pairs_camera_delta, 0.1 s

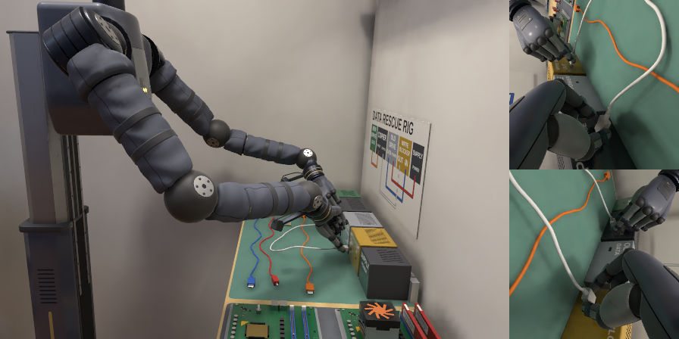R 227 201 1041, 58 80 16, 6 -23 97, 5, tips 15 34 124, 15 62 126, 7 45 63, -10 42 56, -22 42 51. L 249 156 1241, 55 83 8, 18 -21 96, 3, tips 22 -34 123, 16 -59 126, 6 -45 62, -10 -43 56, -22 -42 51. Base. Camera 466, 2 -97 -22

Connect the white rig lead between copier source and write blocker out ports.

R: position x=+6 y=+1 z=+0 rotation rx=+0.2 ry=-1.5 rz=-0.1 grip=-5 thumb thumb_x=+1 thumb_y=+14 thumb_z=-4 index index_x=+2 index_y=-15 index_z=-5 middle middle_x=+0 middle_y=-1 middle_z=+1 ring ring_x=+0 ring_y=+0 ring_z=+0 little little_x=+1 little_y=-1 little_z=+1 | L: position x=+5 y=+1 z=+1 rotation rx=-0.1 ry=-0.2 rz=-0.4 grip=-3 thumb thumb_x=-3 thumb_y=-27 thumb_z=-11 index index_x=+6 index_y=+32 index_z=-16 middle middle_x=+0 middle_y=+0 middle_z=+0 ring ring_x=-1 ring_y=-1 ring_z=-1 little little_x=+0 little_y=+0 little_z=+0 | base forward=+0 left=+0 turn_left=+0.0
